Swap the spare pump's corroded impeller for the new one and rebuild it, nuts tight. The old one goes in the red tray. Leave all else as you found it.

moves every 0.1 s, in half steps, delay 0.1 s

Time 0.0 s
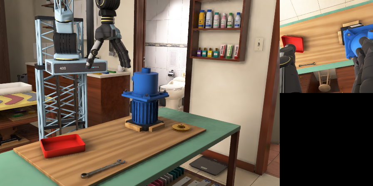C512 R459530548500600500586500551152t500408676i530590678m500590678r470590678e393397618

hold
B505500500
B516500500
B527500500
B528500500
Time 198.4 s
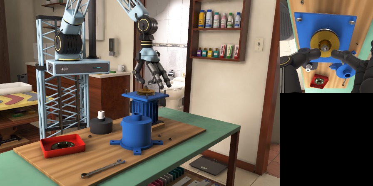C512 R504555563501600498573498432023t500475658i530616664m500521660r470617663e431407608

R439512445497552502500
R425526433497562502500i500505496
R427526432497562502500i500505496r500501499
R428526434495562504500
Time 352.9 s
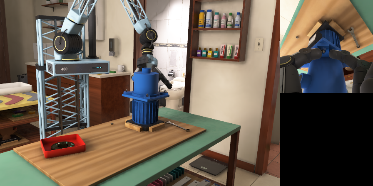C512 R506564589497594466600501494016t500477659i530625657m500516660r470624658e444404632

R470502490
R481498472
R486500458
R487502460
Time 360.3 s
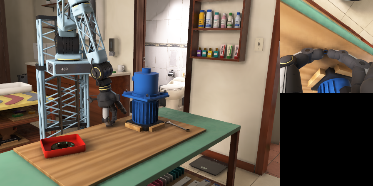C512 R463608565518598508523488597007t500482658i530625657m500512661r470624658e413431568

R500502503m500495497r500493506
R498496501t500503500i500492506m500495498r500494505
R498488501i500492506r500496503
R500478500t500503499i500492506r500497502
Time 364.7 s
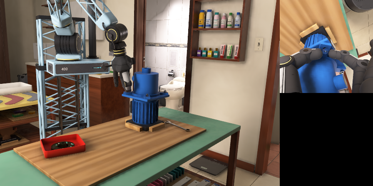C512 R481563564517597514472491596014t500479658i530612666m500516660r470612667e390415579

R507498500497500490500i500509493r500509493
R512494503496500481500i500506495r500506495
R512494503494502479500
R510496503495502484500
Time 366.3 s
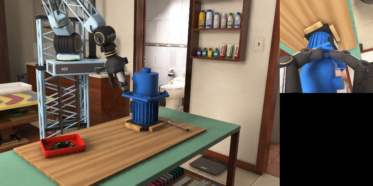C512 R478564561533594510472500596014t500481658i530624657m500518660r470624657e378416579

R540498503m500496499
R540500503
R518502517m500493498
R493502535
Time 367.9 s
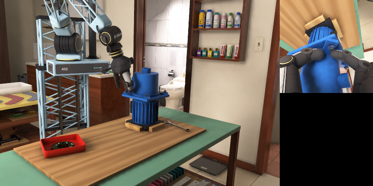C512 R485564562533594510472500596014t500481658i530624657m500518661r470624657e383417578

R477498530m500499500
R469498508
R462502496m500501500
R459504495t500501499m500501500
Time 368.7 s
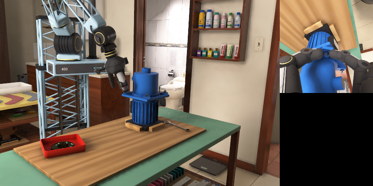C512 R478564561533594510472500596015t500481658i530624657m500519660r470624657e378416579

R540500500
R538500501m500495498
R519500516m500494498
R495500536m500495498
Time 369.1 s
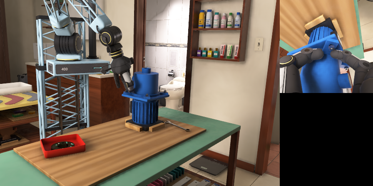C512 R485564562533594510472500596014t500481658i530624657m500518660r470624657e383417577

R477500530m500499500
R469500505
R464502495m500501501
R459504495
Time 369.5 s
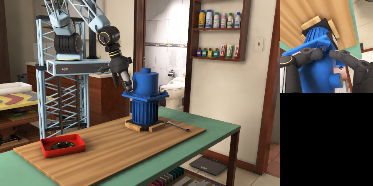C512 R482564565533594509472501596013t500479659i530624657m500516660r470624657e382415580

R476504485
R503504470e497514482
R522502473t500503498e516510485
R531500492t500501499
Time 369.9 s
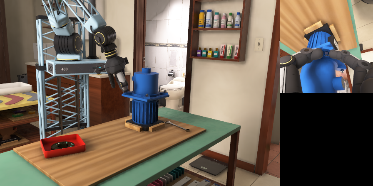C512 R478564561533594510472500596015t500480658i530624657m500519661r470624657e378416579

R538500501
R540500503m500495498
R520502517m500494497
R496500535m500495498
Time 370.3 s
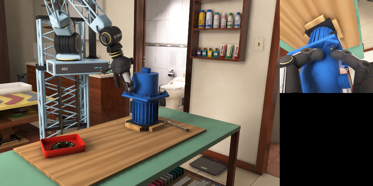C512 R485564562533594510472500596014t500481657i530624657m500518661r470624657e384417578

R477498530m500499500
R468498507
R464502495m500501501
R459506495t500501500
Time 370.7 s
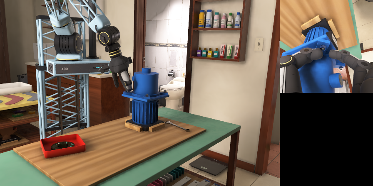C512 R482564566534594509472501596014t500479659i530624657m500516660r470624657e383414580

R475504483t500504499m500501500
R500504470
R522502473
R533500491t500501499
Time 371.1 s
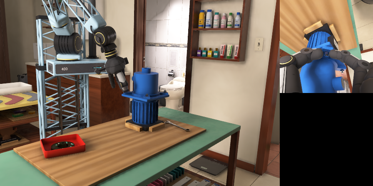C512 R478565562533594510472500596015t500481658i530624657m500519660r470624657e379416579

R540500500
R540500500m500494499
R528494501m500494499
R516486508m500495499
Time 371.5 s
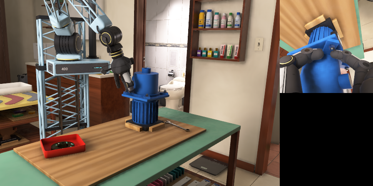C512 R486564561533594510472500596013t500481657i530624657m500518660r470624657e384417577

Rt500499501m500499500
Rm500501500
hold
hold
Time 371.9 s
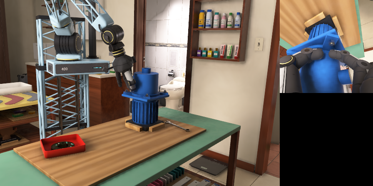C512 R487563562533594510472500596011t500481658i530624657m500516660r470624657e385416578

R490506517
R477510530
R468508521500498500500
R465502503
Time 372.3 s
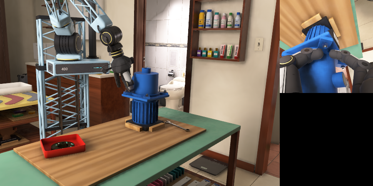C512 R484564566533594510472500596012t500481658i530624657m500517660r470624657e384416579

R464502495
R459504495
R477504482t500504498
R502504469
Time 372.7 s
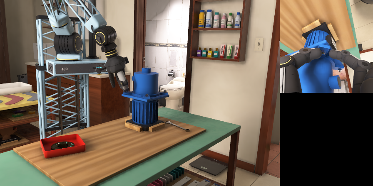C512 R477564565533594510471500596016t500477660i530624657m500517660r470624657e379415580

R525502474
R532500493
R541498502
R540500503t500499500m500495499
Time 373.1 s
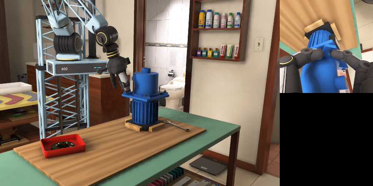C512 R481564562533594510471499596017t500481658i530624657m500521661r470624657e379418577

R519502516m500494498
R493502535
R476498528m500499500e497480522
R469500508e485488516
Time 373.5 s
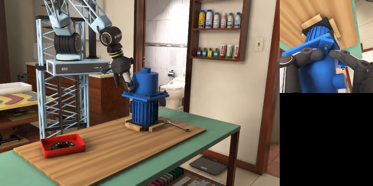C512 R484564566533594510471500596012t500480658i530624657m500516659r470624657e384417578

R465500496e473496507
R461502494t500502499m500501500e470500503
R476502481t500505499e478508491
R502504469e493516480
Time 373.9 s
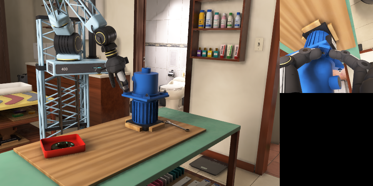C512 R477564565533594510471500596016t500477659i530624657m500516660r470624657e380414581

R524502475e511514482
R531500492t500501500e524506492
R540500503m500496499e534504495
R540502503t500499500m500494499e532504496
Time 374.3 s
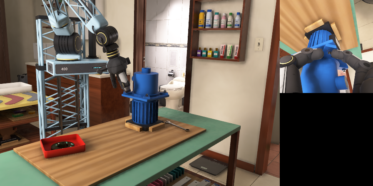C512 R481564562533594510471500596016t500481658i530624657m500521661r470624657e380417578

R520502517m500494499e522496506
R496500535m500495499e508486517
R477498530m500499500e490484517
R468502514t500504498m500501500e479492508
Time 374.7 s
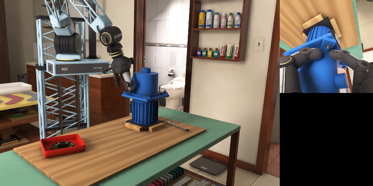C512 R484564565533594509472500596017t500475660i530624657m500515660r470624657e385416579

R462504503t500505498e471498504
R464502495t500504499e470500503
R477502482t500505498e478508491
R502502469t500506497m500501500e493516480
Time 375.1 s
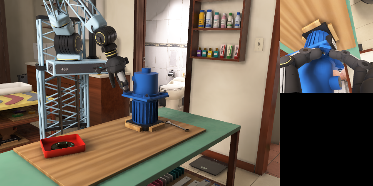C512 R477564565533594510471500596015t500478659i530624657m500516660r470624657e380415581

R523502473t500504498e511514482
R531500492t500501500e523508491
R541500502t500499501m500496499e532504493
R540502503m500494499e532504496
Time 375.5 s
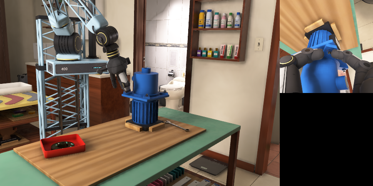C512 R481564562533594510471500596015t500482657i530624657m500521661r470624657e380417578

R519502516m500494499e522494506
R495500536m500495499e508486517
R477498530m500498500e490486517
R468502514m500501500e479494508
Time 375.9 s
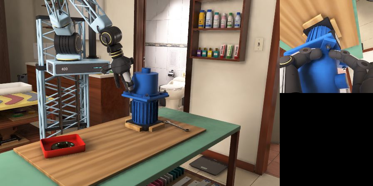C512 R484564565533594509472500596016t500475660i530624657m500515659r470624657e385416579

R460506507t500508497m500502501e472498503
R462506503t500509496e473500500
R479504486t500511495e481510492
R501504472t500511495e493518480
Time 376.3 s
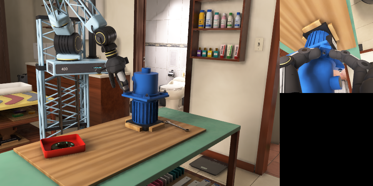C512 R478564564533594509471501596017t500476660i530624657m500516660r470624657e380414580

R522504476t500506498e510516483
R531500492t500499501e523508491
R541500502e532504493
R541502502t500497501m500495499e534502495
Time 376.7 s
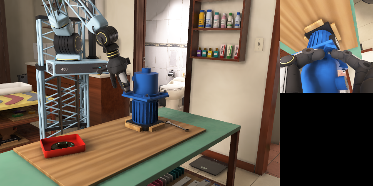C512 R481564562533594510471500596014t500483657i530624657m500521661r470624657e380417578

R519502516e522494506
R495500536m500496499e508486517
R477498530e490486517
R466502515m500501500e479494508
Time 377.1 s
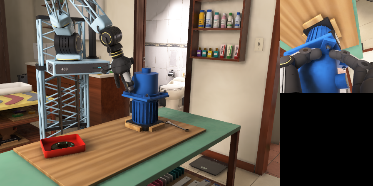C512 R484564565533594509472500596017t500475660i530624657m500516660r470624657e385416579

R461504504t500506498e471498504
R464502495e471500501
R473504480t500506498e478508491
R496504468t500507497e491518482
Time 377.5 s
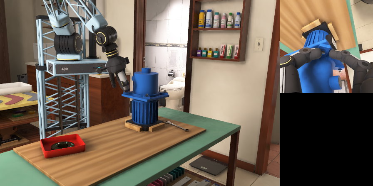C512 R478564565533594510471500596016t500477659i530624657m500517660r470624657e380415580

R521502474e510516483
R534500492t500501499e523508490
R544498502t500499501m500497500
R543500501t500498501m500495499
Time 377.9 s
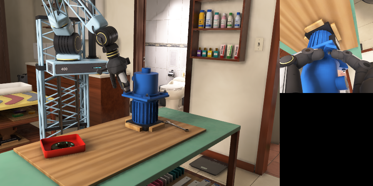C512 R481564562533594510471500596014t500483657i530624657m500521660r470624657e380417577

R528494501m500495499
R513486508
R506486508m500499500
Rm500501500
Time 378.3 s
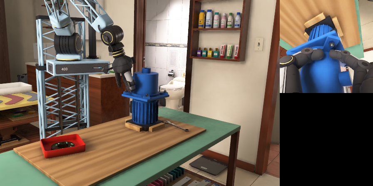C512 R487563562533594510471500596011t500482658i530624657m500516660r470624657e385417578

hold
hold
R500486500500502500500t500498500m500502500
R497470500500506500500t500494500m500505500
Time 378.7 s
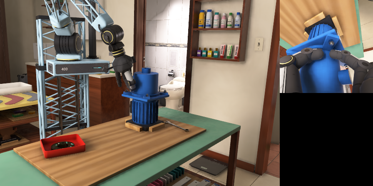C512 R487562562533594510471500596012t500481658i530624657m500517660r470624657e385417578

R484448502500522503500m500505500
R471434504498538504500
R465430506498548504500e493426608
R464434505500552503500
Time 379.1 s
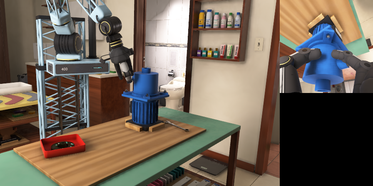C512 R483551563533594503490500600022t500476658i530624657m500522660r470624657e383408589

R467438502501556504500
R475440503502558506500
R488444504502558506500
R500450497502560506500
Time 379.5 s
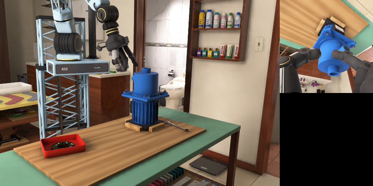C512 R477538563529595491531500595023t500476658i530624657m500522660r470624657e385395613

R512456493502560506500
R524468492501554504500
R531478492502550503500
R536484488502546503500
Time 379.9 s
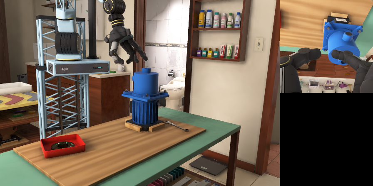C512 R479530562520596482567500574023t500476658i530624657m500522660r470624657e393390628

R546488488502546503500
R556492488502546503500
R562494486502548503500
R570496483504552502500
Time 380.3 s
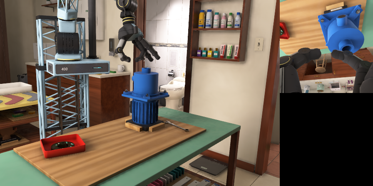C512 R489528559511597479588500548023t500476658i530624657m500522660r470624657e401392625

R577496483504556502500
R584496480504562502500
R587498480503564500500
R586504481504566499500
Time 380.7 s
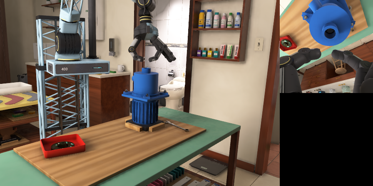C512 R505527555500598480600501507023t500476658i530624657m500522660r470624657e415398616

R581510482504566499500
R575520484504566499500
R568530487503566498500
R560540490505566496500
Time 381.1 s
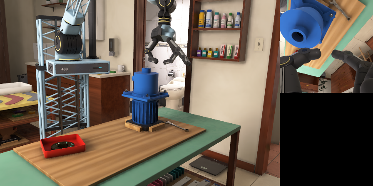C512 R522530552492599485592502460023t500476658i530624657m500522660r470624657e433408608

R554550492504566495500
R548564497502566496500
R543572501502566496500e555552477
R538578501504566495500
